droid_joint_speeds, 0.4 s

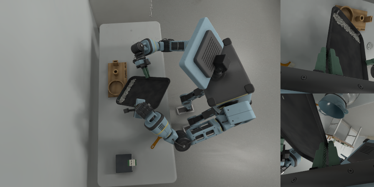R joints 57 36 -8 105 -70 95 86, 456 -193 252, -11 91 -40, -71 -35 -61, 8. L joints 104 12 -45 78 -107 102 36, 594 26 320, 13 -41 -90, -37 -86 34, 8. Torso joints 407. Base. Camera 649 393 1562, -8 -34 -94, -97 25 -1

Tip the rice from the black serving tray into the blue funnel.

[-0.21, -0.03, 0.11, 0.14, -0.11, -0.17, -0.27, 1.00, 0.03, 0.05, -0.07, 0.23, -0.11, -0.08, -0.02, 1.00, 0.000, 0.000, 0.000, 0.000]
